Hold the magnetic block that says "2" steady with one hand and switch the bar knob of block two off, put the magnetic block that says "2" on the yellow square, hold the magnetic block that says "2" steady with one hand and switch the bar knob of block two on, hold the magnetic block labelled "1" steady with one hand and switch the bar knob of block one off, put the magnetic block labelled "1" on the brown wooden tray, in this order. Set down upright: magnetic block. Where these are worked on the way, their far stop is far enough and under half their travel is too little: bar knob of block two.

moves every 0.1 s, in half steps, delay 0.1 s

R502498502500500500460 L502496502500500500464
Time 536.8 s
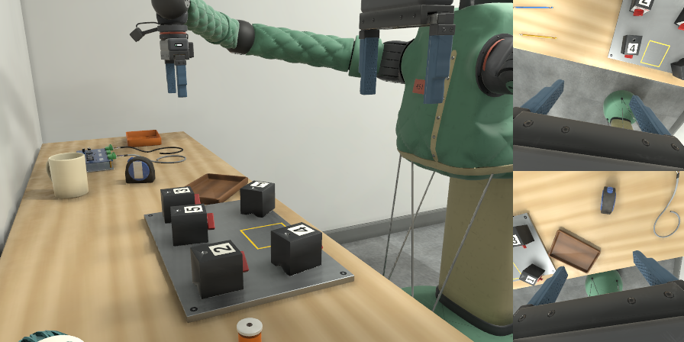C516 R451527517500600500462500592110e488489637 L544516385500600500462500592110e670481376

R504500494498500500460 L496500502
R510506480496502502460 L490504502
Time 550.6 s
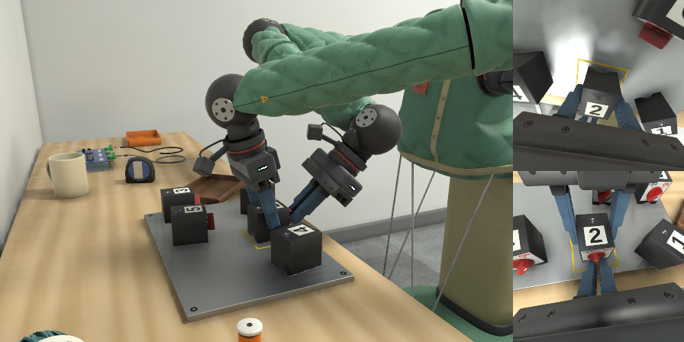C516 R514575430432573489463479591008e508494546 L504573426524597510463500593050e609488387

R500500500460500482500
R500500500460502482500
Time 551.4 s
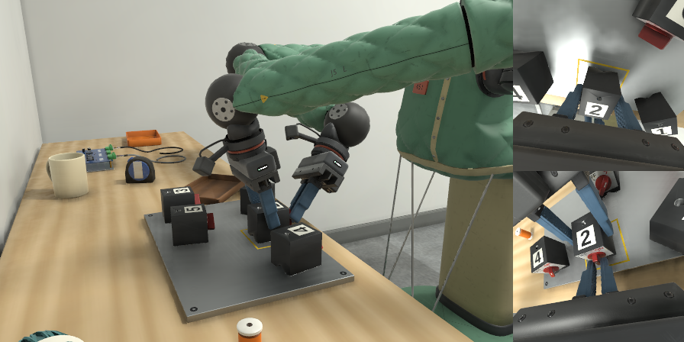C516 R514575429448569449465537586009e495508569 L504573425524597509463500593050e609487388

R502498500460502482500e486574546
R502498500464502484500
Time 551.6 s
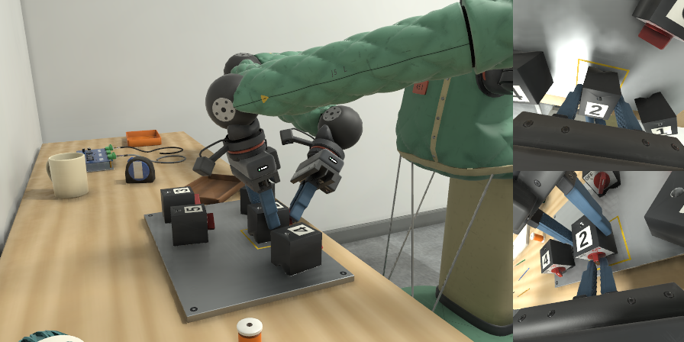C516 R514574429452564440468551580008e492515575 L504573426524597510463500593050e609487387

R502498500470500486500 L502496504500500500500
R500498500480500492500
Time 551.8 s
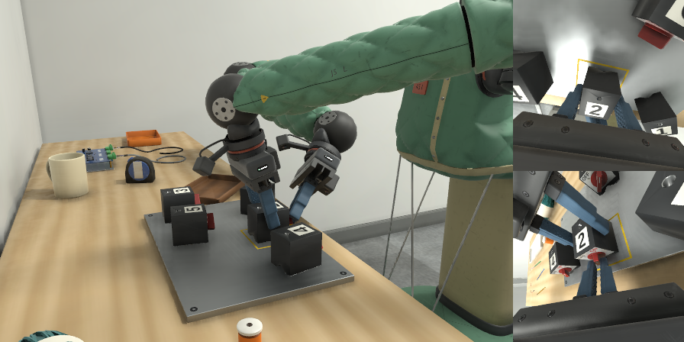C516 R515574429455558432471562573008e491522580 L504573426524597510463500593050e609487387

R500498500490500496512 L502496504500500500524
hold
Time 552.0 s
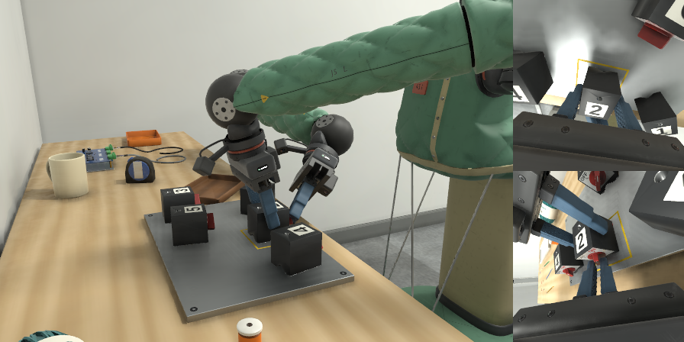C516 R515574429456555429473568569008e491527583 L504573426524597509463500593050e609487387

hold
hold
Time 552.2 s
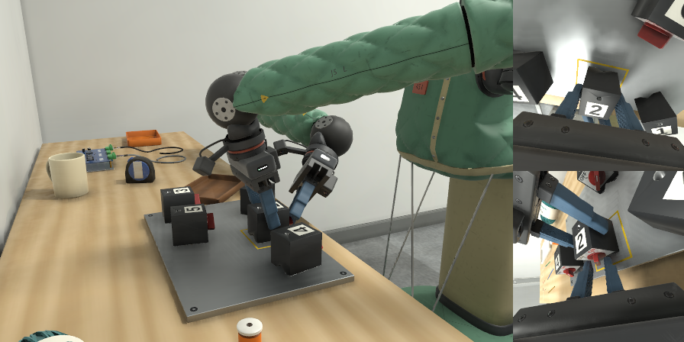C516 R514575428456555428473568568020e491529583 L504573426524597509463500593064e609487387

hold
L500496502
hold
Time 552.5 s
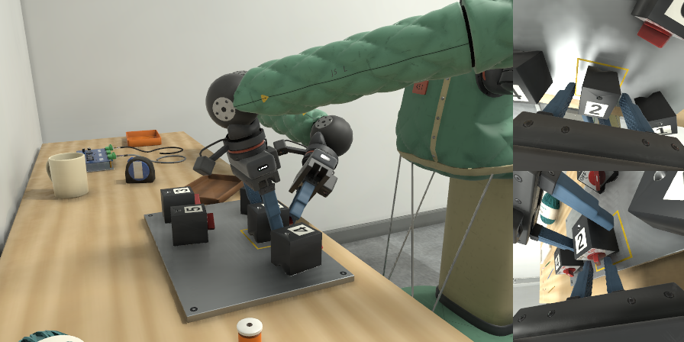C516 R514575429457555428473568568020e491529583 L504573426524597510463500593074e609487387

hold
hold
R506492508 L500488502
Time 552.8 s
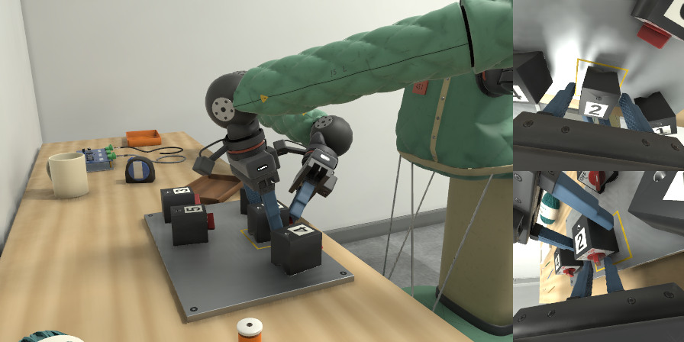C516 R514575429457555428473568568020e491529583 L504573426524597510463500593074e609487387

R510486516 L498476500
R516478528e496492512 L492460500
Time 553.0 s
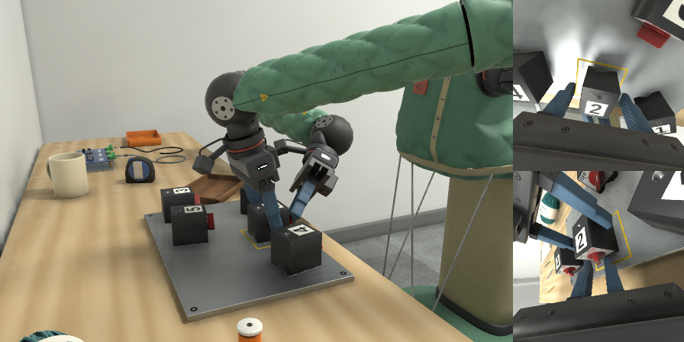C516 R515574429457555428473568568020e491528584 L504572426524597510463500593074e609487387

R520472536500498500500e494484518 L490448500500498500500
R514466544504494502500e490474530 L488442508500492500500
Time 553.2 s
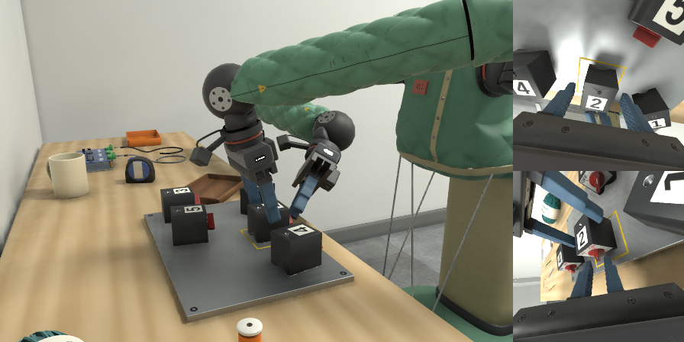C516 R517572432457555428473568568020e490527585 L503568425524597510463500593074e609486388

R506464552508488504506e486464546 L490446518498486502500
R494466556512478508500e486444554 L492456530498478502500
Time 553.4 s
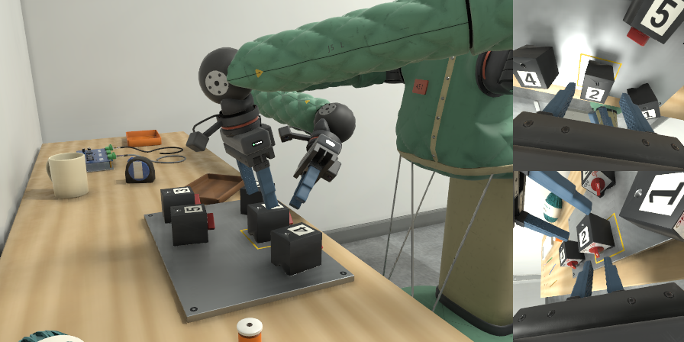C516 R518568437458555428470566569020e489524589 L501562426523597511460500592074e609483388

R484470562516470510500e484430568 L496464540498470502500
R480478564518468512500e487432574 L498476546500466500500
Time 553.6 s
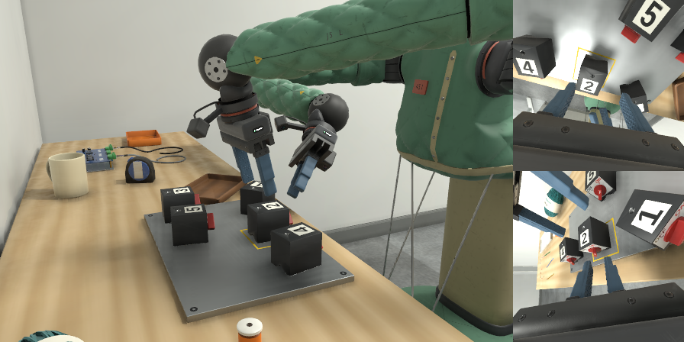C516 R517565443463557427462562569026e487518595 L500558430522597512451500587074e609481389

R480484566516466512500e493432570 L496482550500466500500
R478488566516466512500e498428568 L496486550500466500500
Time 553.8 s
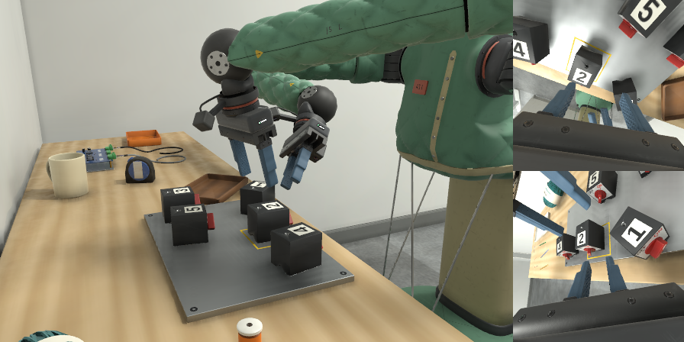C516 R515563450469561427451556567026e486510603 L500556434520597514441500580074e609479389

R480494564516466512500e502432562 L496490548500466502500
R480498564514464512500e504438564 L496496548502464500500
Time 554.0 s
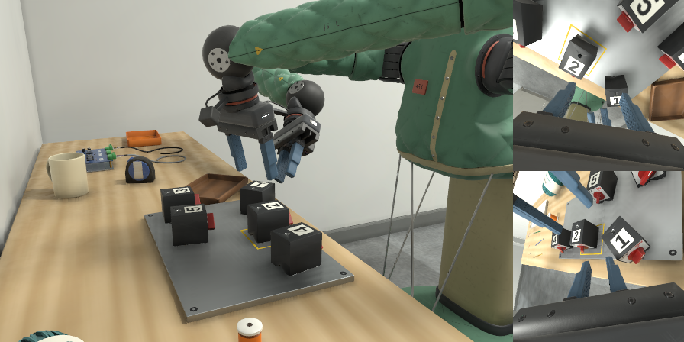C516 R512563456475563427440550563026e485502611 L500555439518597516431500573074e608478390

R478502566512464512500e508436560 L496502548502464500500
R480510564512466512500 L496508546502468500500
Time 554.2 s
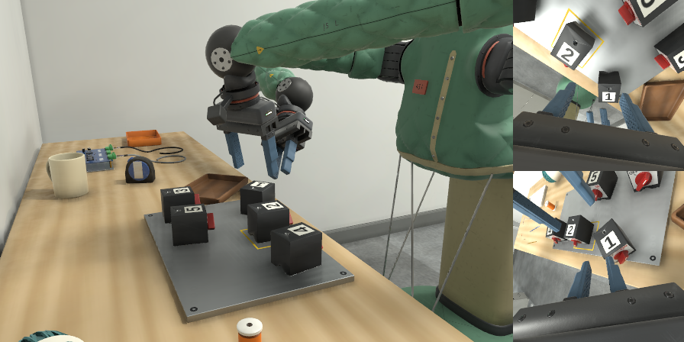C516 R510563463482566427430544557026e486495618 L499555444515597519422500562074e608477391

R484514556510468510500 L498512542502472500500
R488512540508476506500 L498510530502478500500
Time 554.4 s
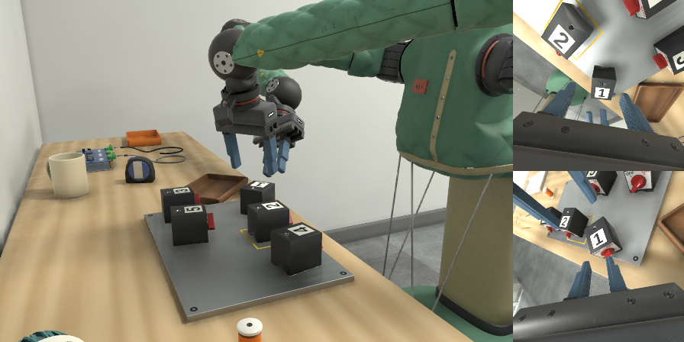C516 R508564469487568428422538549026e487489625 L498556449513597521415500553074e607477391

R492508526504486504500 L500508520500486500500
R500504512502494502500 L502502510500494500500
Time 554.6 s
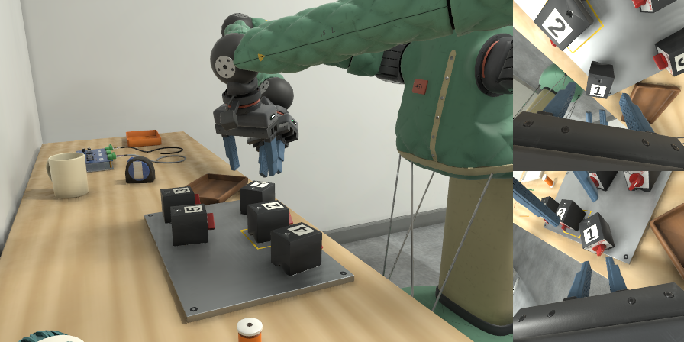C516 R506566473492569428417535544026e488484628 L498558452512597523412500547074e607477391

R500500506
hold
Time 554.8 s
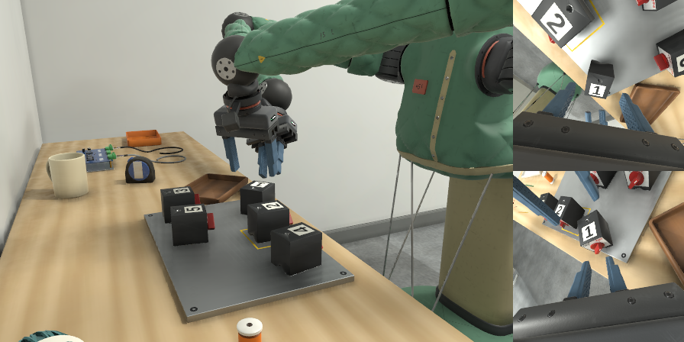C516 R506566474493569428416535542026e488483629 L498558452511597523411500545074e606478391

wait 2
L500496502
R504498502
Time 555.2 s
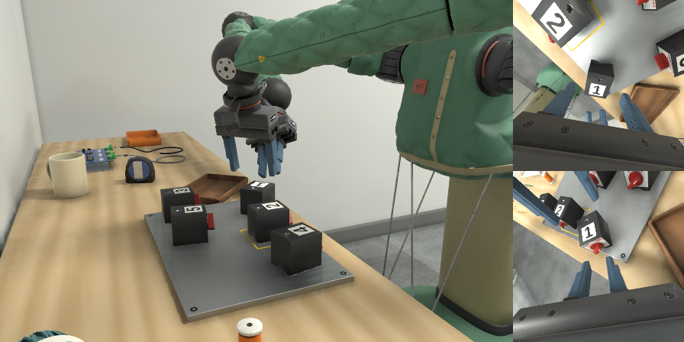C516 R506566474492570429417535543026e488483629 L498558452511597523411500546074e606478391

R504500502 L500496500
hold
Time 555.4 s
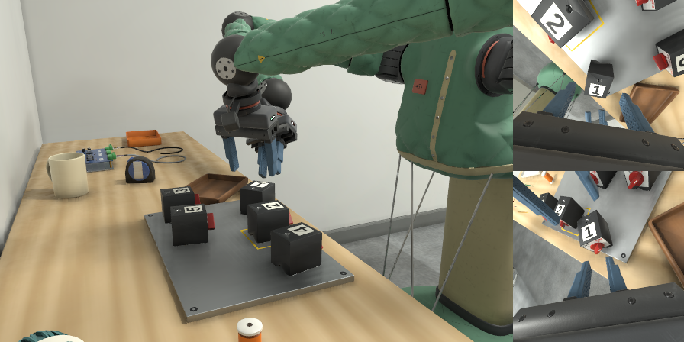C516 R506566474493570429417535543026e488483629 L498558452511597523411500545074e606478391

L500498502
hold
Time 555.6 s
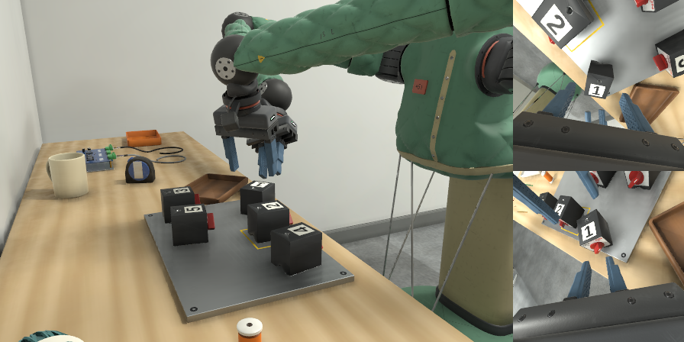C516 R506567474493570429417535543026e488483629 L498558452511597523411500545074e606478391

hold
R502498500 L504508506
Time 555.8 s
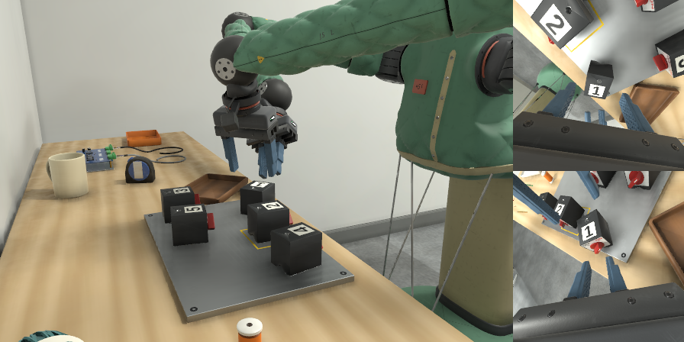C516 R506567474493570429417535543026e488483629 L498558452511597523411500545074e606478391

R502500498 L504522510e480510508
R500504494 L506544514
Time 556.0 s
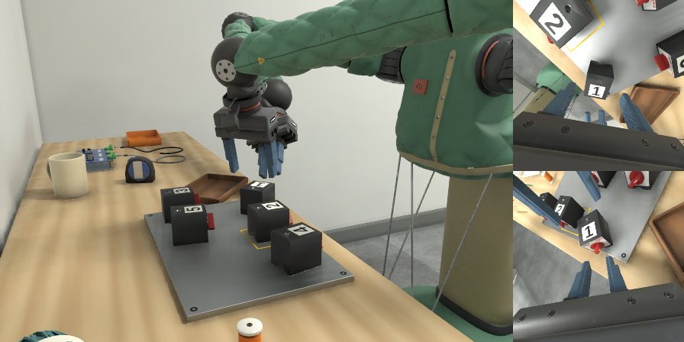C516 R506567474493570429417535543026e488483629 L498560453511597523411500546074e606478391

R500508492 L508554516
R500510490 L508554514
